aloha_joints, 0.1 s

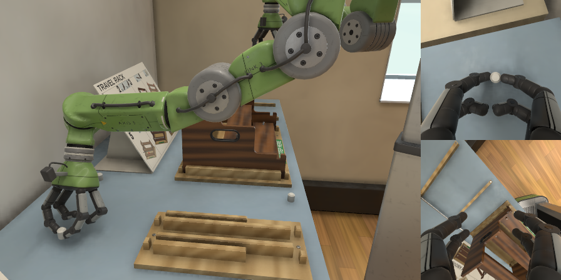R joints 30 3 88 25 111 158 -87, 486 -430 296, 0 0 -100, -98 21 0, 82, tips 18 -49 146, 18 49 147, -18 49 147, -18 -49 147. L joints 23 3 44 37 121 105 -37, 452 475 22, -21 40 -89, 95 31 -8, 13, tips 18 22 136, 18 -7 142, -18 -11 109, -18 11 108. Torso joints 746. Base. Camera -117 735 458, 56 -74 -38, -79 -61 0
[0.399, 0.058, 0.766, 0.642, 2.104, 1.828, -0.642, 0.10, 0.018, 0.022, 0.136, 0.018, -0.007, 0.142, -0.018, -0.011, 0.109, -0.018, 0.011, 0.108, 0.524, 0.055, 1.542, 0.437, 1.941, 2.759, -1.514, 0.65, 0.018, -0.049, 0.146, 0.018, 0.049, 0.147, -0.018, 0.049, 0.147, -0.018, -0.049, 0.147, 0.746, 0.000, 0.000, 0.000]

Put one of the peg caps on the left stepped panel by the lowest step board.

[0.362, -0.069, 0.922, 0.722, 2.048, 1.953, -0.730, 0.00, 0.018, 0.019, 0.135, 0.018, -0.001, 0.140, -0.018, -0.012, 0.108, -0.018, 0.011, 0.109, 0.525, 0.054, 1.543, 0.437, 1.941, 2.759, -1.515, 0.65, 0.018, -0.050, 0.146, 0.018, 0.049, 0.147, -0.018, 0.048, 0.147, -0.018, -0.050, 0.147, 0.746, 0.000, 0.000, 0.000]
